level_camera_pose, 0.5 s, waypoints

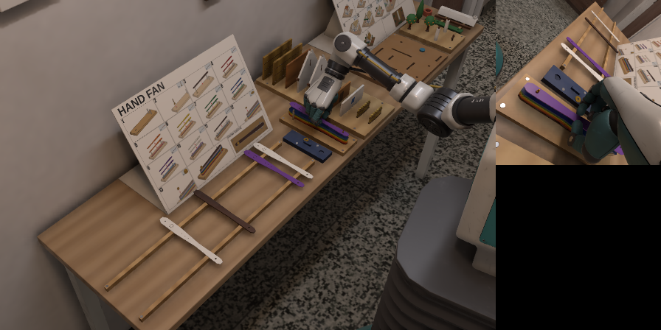R 206 1042 1188, -7 100 0, -63 -4 -78, 2, tips 17 34 106, 18 58 108, 6 44 70, -10 41 63, -21 39 57. Base. Camera 1866, 0 72 70, 100 0 0
R551760547493600500437496422002t500500500i500500500m500500500r500500500l500500500 B500500500

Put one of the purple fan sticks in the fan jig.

R552763547497600497437496423000t500501499i500498499l500500501
